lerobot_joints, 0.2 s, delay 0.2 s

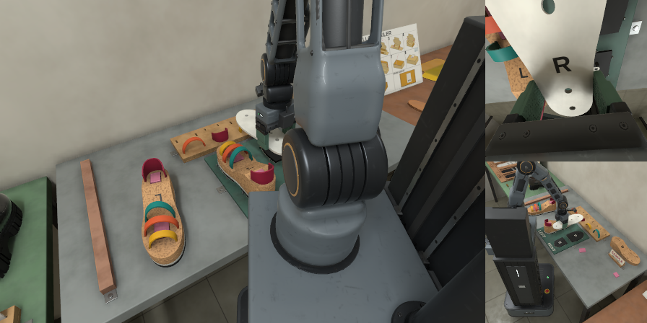R joints 81 12 138 1 30 -24, 106 -295 137, 0 1 -100, -84 -54 -1, 72. Torso joints 588. Base. Camera 164 278 555, 5 -75 -66, -100 -2 -5
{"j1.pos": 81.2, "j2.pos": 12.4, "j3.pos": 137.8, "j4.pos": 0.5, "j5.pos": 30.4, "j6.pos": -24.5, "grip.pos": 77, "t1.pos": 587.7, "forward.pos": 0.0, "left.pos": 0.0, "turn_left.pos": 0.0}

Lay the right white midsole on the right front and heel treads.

{"j1.pos": 92.8, "j2.pos": 26.0, "j3.pos": 136.4, "j4.pos": -0.5, "j5.pos": 18.1, "j6.pos": -35.2, "grip.pos": 64, "t1.pos": 587.8, "forward.pos": -0.1, "left.pos": 0.0, "turn_left.pos": 0.0}
